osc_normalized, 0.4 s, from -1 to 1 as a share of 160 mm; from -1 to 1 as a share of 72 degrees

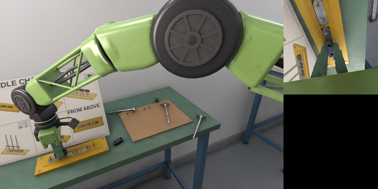R 1086 326 844, -1 0 -100, -84 55 1, 17. Base. Camera 568 488 1299, 55 -69 -47, -81 -58 -8

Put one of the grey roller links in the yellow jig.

[-0.001, 0.000, -0.046, 0.000, 0.000, 0.000, 0.81, 0.000, 0.000, 0.000]
